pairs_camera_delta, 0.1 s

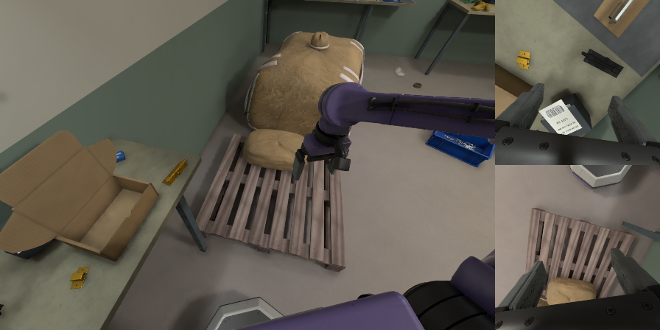R 184 17 544, 0 64 77, -98 15 -12, 94. L -625 217 377, 0 64 76, -98 15 -12, 94. Base. Camera 630, 0 -64 -76

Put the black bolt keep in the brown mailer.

R: position x=-2 y=-1 z=+1 rotation rx=-0.1 ry=+0.1 rz=+0.0 | L: position x=-1 y=+0 z=+2 rotation rx=-0.1 ry=+0.0 rz=+0.0 | base forward=+23 left=+0 turn_left=+0.1
